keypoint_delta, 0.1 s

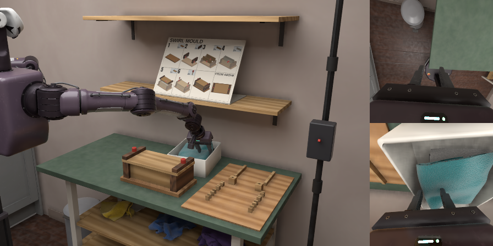R 94 639 1584, 28 84 47, -92 10 37, 45. L -714 518 1702, 12 99 -6, 87 -14 -47, 39. Base. Camera 1588, 0 30 95, 100 0 0

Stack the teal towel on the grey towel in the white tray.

R501504503500500499500501499 L500500500 B500500500
